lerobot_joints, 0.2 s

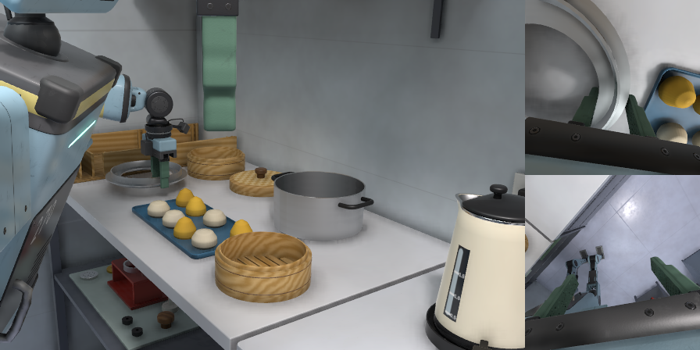R joints 20 125 38 106 -46 106 -144, 342 -362 413, 0 0 -100, 0 -100 0, 110. L joints 116 120 -101 107 86 -82 17, 203 651 44, 0 0 -100, 49 -87 0, 41. Torso joints 428. Base. Camera 336 -792 477, 9 96 -28, 100 -9 2
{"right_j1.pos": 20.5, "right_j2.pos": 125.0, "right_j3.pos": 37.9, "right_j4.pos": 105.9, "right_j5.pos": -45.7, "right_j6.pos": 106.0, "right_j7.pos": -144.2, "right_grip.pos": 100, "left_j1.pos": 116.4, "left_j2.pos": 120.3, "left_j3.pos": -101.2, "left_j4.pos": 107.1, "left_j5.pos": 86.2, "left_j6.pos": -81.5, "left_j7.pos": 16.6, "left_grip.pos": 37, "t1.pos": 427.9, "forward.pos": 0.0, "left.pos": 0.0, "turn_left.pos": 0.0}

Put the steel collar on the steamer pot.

{"right_j1.pos": 20.3, "right_j2.pos": 124.9, "right_j3.pos": 37.8, "right_j4.pos": 106.0, "right_j5.pos": -45.7, "right_j6.pos": 105.8, "right_j7.pos": -144.2, "right_grip.pos": 100, "left_j1.pos": 118.2, "left_j2.pos": 117.2, "left_j3.pos": -97.0, "left_j4.pos": 110.9, "left_j5.pos": 86.9, "left_j6.pos": -87.7, "left_j7.pos": 18.7, "left_grip.pos": 1, "t1.pos": 429.0, "forward.pos": 0.0, "left.pos": 0.0, "turn_left.pos": 0.0}
